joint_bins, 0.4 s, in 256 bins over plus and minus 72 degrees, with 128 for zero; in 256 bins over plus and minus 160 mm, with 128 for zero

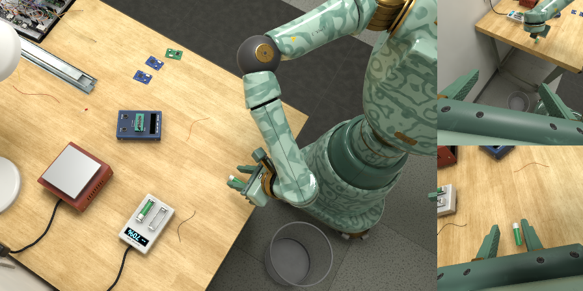R joints 93 35 -112 93 -161 130 105, 485 -327 60, 0 -67 -75, -100 0 -1, 39. L joints 78 48 -55 131 -126 83 -16, 428 73 282, 40 -62 -67, -91 -36 -20, 110. Torso joints 373. Camera 806 -241 1029, -35 -16 -92, -53 85 5

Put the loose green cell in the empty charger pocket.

128 126 125 126 132 124 132 91 128 128 128 128 128 128 128 255 127
